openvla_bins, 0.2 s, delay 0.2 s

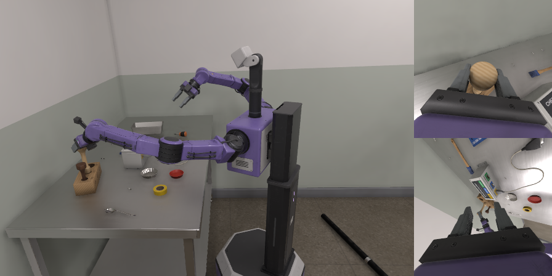R -167 -203 1546, -67 74 -2, 73 66 -18, 49. L -586 40 1255, -64 35 68, 60 -33 73, 54. Base. Camera 677, -4 -93 -38

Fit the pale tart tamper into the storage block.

128 128 128 128 128 128 133 128 132 129 128 128 128 119 128 128 128
